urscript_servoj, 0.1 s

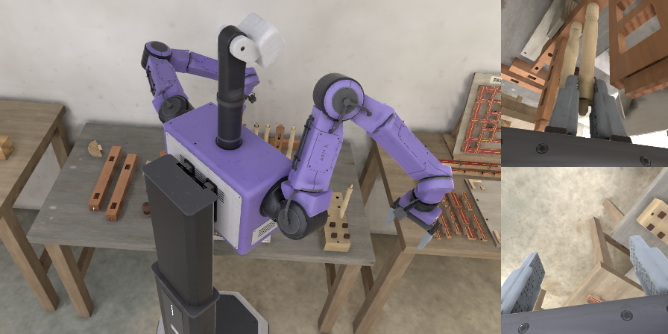R joints 160 -14 -40 126 47 -60 -40, 353 -414 390, 0 0 -100, 0 100 0, 94. L joints 121 73 45 114 60 123 -21, 349 372 281, -46 12 -88, -26 -97 0, 17. Torso joints 832. Base. Camera -478 -581 1276, 52 49 -69, 73 -68 7
servoj([2.8010, -0.2526, -0.6964, 2.2063, 0.8122, -1.0449, -0.7019]) # right
rq_move(0) # right
servoj([2.1049, 1.2675, 0.7900, 1.9816, 1.0504, 2.1423, -0.3675]) # left
rq_move(208) # left
set_torso([0.832])
set_base([0.000, 0.000, 0.0000])

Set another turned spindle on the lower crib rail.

rq_move(162) # left
set_base([0.000, 0.000, 0.0003])
